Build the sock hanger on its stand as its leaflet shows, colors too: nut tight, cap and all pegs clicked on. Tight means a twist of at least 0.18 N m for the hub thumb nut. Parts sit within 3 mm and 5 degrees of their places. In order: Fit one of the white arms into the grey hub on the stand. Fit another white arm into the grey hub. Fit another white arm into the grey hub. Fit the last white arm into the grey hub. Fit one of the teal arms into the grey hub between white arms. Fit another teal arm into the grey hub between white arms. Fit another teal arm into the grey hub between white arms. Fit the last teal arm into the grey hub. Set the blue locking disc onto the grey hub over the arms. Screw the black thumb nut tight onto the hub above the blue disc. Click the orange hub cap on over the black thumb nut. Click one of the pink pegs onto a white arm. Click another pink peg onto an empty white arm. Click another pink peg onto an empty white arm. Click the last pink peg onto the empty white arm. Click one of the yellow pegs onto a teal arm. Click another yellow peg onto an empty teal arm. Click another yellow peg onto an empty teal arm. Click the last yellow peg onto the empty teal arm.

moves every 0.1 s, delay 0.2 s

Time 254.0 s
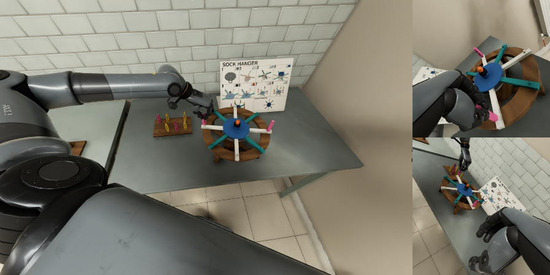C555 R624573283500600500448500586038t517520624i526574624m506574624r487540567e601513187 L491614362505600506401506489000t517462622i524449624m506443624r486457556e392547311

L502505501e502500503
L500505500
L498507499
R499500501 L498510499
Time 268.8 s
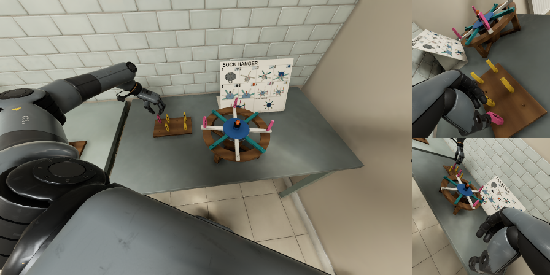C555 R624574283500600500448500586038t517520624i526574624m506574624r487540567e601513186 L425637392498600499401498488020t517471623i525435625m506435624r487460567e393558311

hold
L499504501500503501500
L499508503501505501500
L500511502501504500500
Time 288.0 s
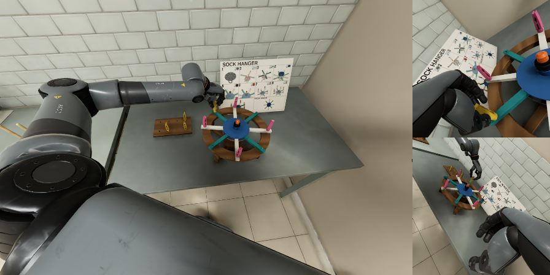C555 R624573283500600500448500586038t517520624i526574624m506574624r487540567e600513186 L505619388501600509420506441021t516471623i525434624m506432624r487458561e408559323

L497480499500501500500t501493499i500501500m500502499r500500501e497487500
L482479496499506501500t500501500i500501500m500502500r500500501e487480494
L464485493497513501500
L449497491496519502500
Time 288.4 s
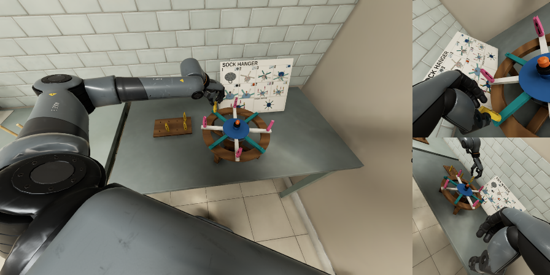C555 R624574283500600500448500586038t517520624i526574624m506574624r487540567e600513186 L504614387501600509419506442017t517468623i525434624m506434624r487460566e408556323

L442509490496521502500t500501500
L442521490496521502500
L448531491496520502500
L460540493497516502500
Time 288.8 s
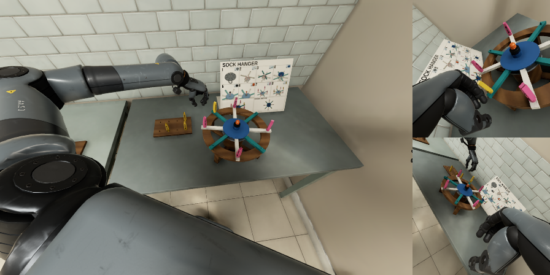C555 R624574283500600500448500586038t517520624i526574624m506574624r487540567e601513187 L482614383500600504406501466020t517471623i525435625m506435625r487460567e397548316

R501500500 L473544495498511502500
L485539497498506501500
L494530499499503501500
L498517500
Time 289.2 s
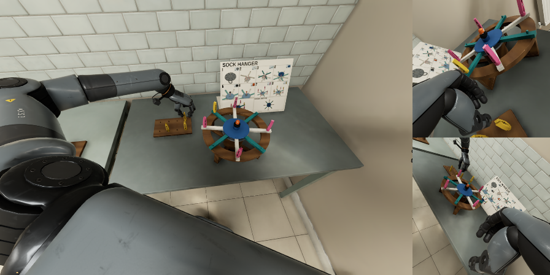C555 R624574283500600500448500586038t517520624i526574624m506574624r487540567e601513186 L466631380498600500401498487019t517471623i525435625m506435625r487460567e393552312

R500500500 L499505500
L499499499500499500500
L499499499
L499500500500500500500
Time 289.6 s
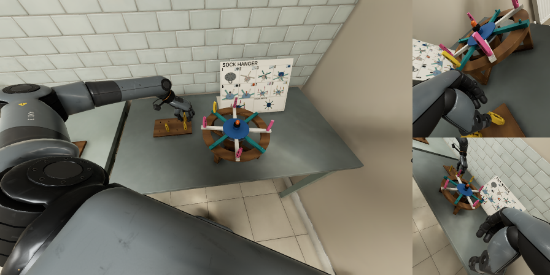C555 R624574283500600500448500586038t517520624i526574624m506574624r487540567e600513186 L465637380497600500401497488019t517471623i525435625m506435625r487460567e395556313

L498504499500502500500
L497508497500503500500
L497511498e502502502
L499513499500501500500
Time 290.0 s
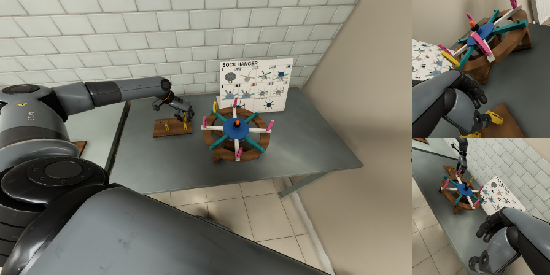C555 R624574283500600500448500586038t517520624i526574624m506574624r487540567e601513187 L464638380497600500401497490019t517471623i525435625m506435625r487460567e394556313

L500511500500501500500
R500500500 L500510500t500498500i500503500m500503500
L500506500t500496500i500505500m500505500
L500503500t500496500i500505500m500505500
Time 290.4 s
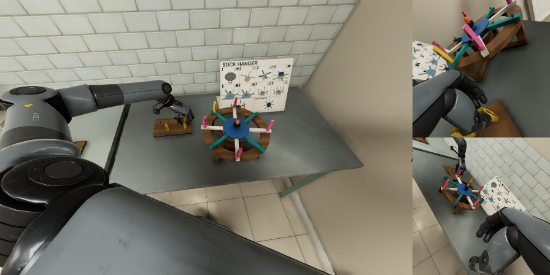C555 R624574283500600500448500586038t517520624i526574624m506574624r487540567e601513187 L464643379497600500400497492019t517471623i525435625m506435625r487460567e395558314

L500501500t500496500i499505500m500505500
Lt500496500i499505500m500505500
Lt500496500i499506500m500506500
Lt500501500i499506500m500500499
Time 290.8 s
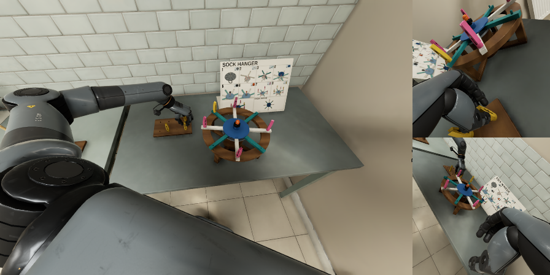C555 R624574283500600500448500586038t517520624i526574624m506574624r487540567e601513187 L464645379497600500400497492009t517467623i525441625m506441625r487460567e396559314

Lt500498499i500501499m500502498
Lt500493498i500501499m500504498r500500499
Lt500491498i500502499r500500497
Lt500494498i500501499
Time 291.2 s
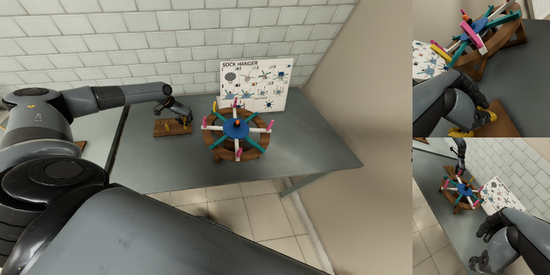C555 R624574283500600500448500586038t517520624i526574624m506574624r487540567e601513187 L464645379497600500400497492005t517466623i524446624m506443624r487460567e396559314

Lt500494498i500502499m500505498r500500497
L500498500t500489496i500504498m500508496r500500497
L500495500t501484494i499506497m500510495r500500497
L500490500t501484494m500510495r500500497
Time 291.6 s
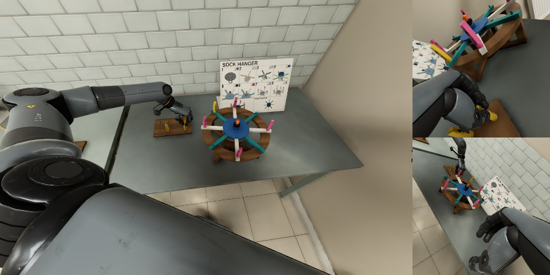C555 R624574283500600500448500586038t517520624i526574624m506574624r487540567e601513187 L464645379497600500400497492002t518464623i524447624m506443625r487460563e396559314

L500486499i500505498r500500497
L500481499i500504499
L500475499m500511495r500499498
L503463496500502500500
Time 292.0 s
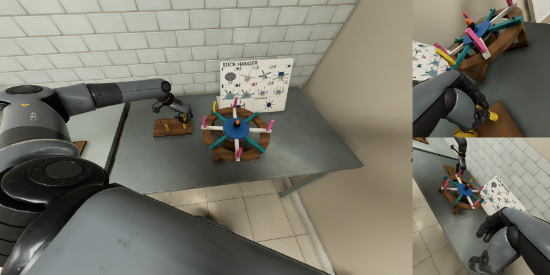C555 R624574283500600500448500586038t517520624i526574624m506574624r487540567e601513186 L464640379497600500400497492000t518462622i524448623m506443625r487460559e395557313

L508453490500505500500
L518453478500511499500t500484494i500505498r500499499e496479496
L528458466499516499500t500482493i500506497m500512494e498482497
L535467459499520498500t501480492i499507497m500514493r500499499e502491502
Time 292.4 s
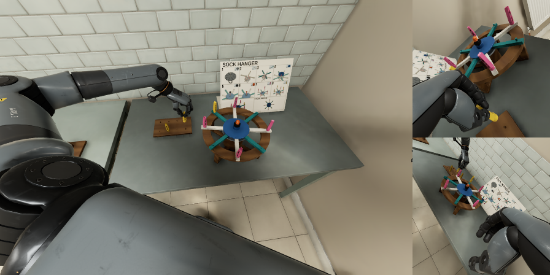C555 R624574283500600500448500586038t517520624i526574624m506574624r487540567e601513186 L466623376498600501400498497000t518462622i524448623m506443625r487459558e392550311

L539476455499522498500t501479491i499507497r500499499e505497505
L541485452499524498500e510504511
L541492452499524498500t501479491m500515492e513508513
L540498454499523498500e517511517
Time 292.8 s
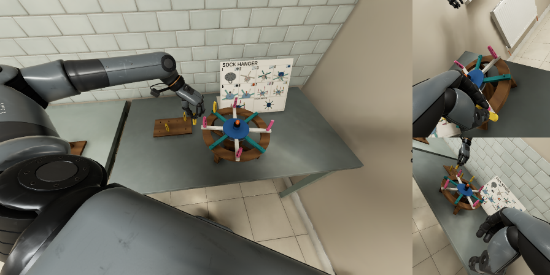C555 R624574283500600500448500586038t517520624i526574624m506574624r487540567e601513187 L482609358500600500404500527000t518462622i524449623m506443625r486457557e393545311

L536503458498521498500t500486495i500504499m500512494e518514517
L528507468498516498500e517514514
L517511479499510499500t500486495e512511509
L508508490
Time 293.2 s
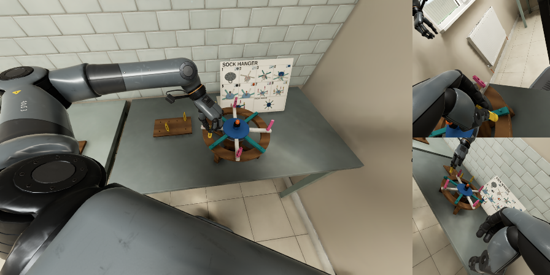C555 R624574283500600500448500586038t517520624i526574624m506574624r487540567e600513187 L499609339503600498418503557000t518462622i524449623m506443625r486457556e399549318

hold
hold
hold
L495504499502500498500
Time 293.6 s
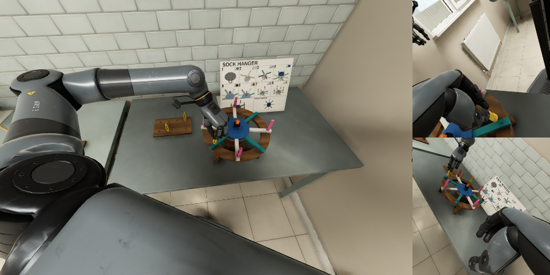C555 R624573283500600500448500586038t517520624i526574624m506574624r487540567e601513186 L502612335503600498422504562000t518462623i524449623m506443625r486457556e403552320

L490509499504500496500
L493509499
L499506499
L502506500
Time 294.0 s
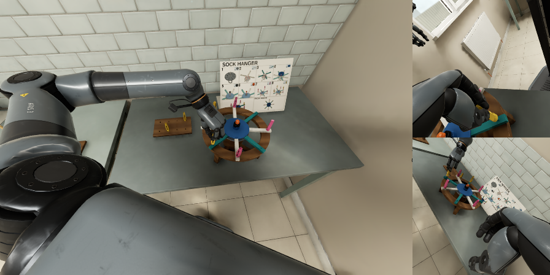C555 R624574283500600500448500586038t517520624i526574624m506574624r487540567e600513186 L499614335507600501422504562000t518462623i524449623m506443625r486457556e400552318

L504505500
L503505500
R500500499 L500506500t500485494
L498508500500500499500t500482493i500505497m500514493
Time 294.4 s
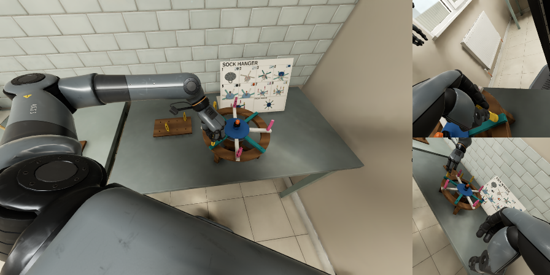C555 R624574283500600500448500586038t517520624i526574624m506574624r487540567e600513186 L501616334507600501422505562000t518462623i524449623m506443625r486457556e400553318

L498510500t500480492i500506497m500515492
R500500502 L497514501t500479492i500507497
L497517501m500516492
L498513501t502478491i499508497m500514494
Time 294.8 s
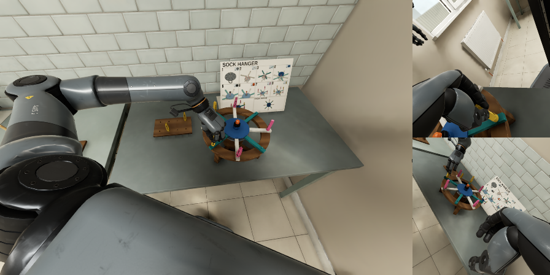C555 R624573283500600500448500586038t517520624i526574624m506574624r487540567e601513187 L501618335508600502422505562000t517462622i524449623m506443625r486457556e400554319

hold
L498507501
L498502501
L499499501
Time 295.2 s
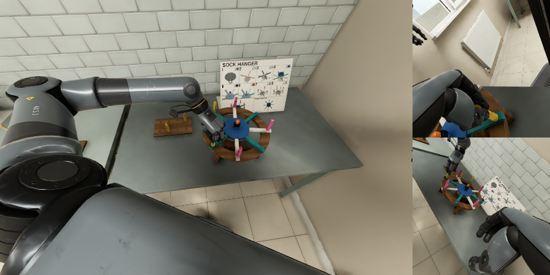C554 R624573283500600500448500586038t517520624i526574624m506574624r487540567e601513188 L500619335509600502422505562000t517461622i524450623m506443625r486457556e400555319

L499496500
hold
Lt502482492i499507496m500514493
Lt502480491i499508496m500515492
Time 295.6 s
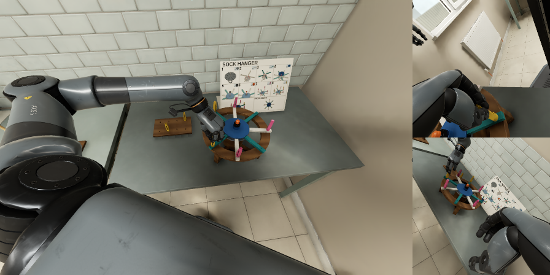C555 R624573283500600500448500586038t517520624i526574624m506574624r487540567e600513186 L500618335508600501422505562000t518461622i524449623m506442626r486457556e399554317

L500498500
Lt502478490i499509496m500516492
L498500499501500498500
L497502499502500496500t501483493i499507497m500512494
L498501499501500497500t500494498i500502499m500504498
